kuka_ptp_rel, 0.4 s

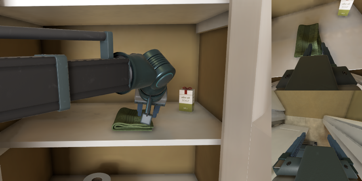R joints 0 153 189 0 -90 0, 793 -169 784, 0 0 -100, 0 -100 0, 80. L joints 46 103 103 -42 -58 51, 466 787 871, -4 77 -64, 99 -4 -11, 34. Torso joints 534. Camera 432 131 1065, 0 98 -18, 100 0 -1

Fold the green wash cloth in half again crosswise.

L: PTP_REL {A1 0.98, A2 8.7, A3 8.7, A4 5.71, A5 -4.13, A6 -3.50}
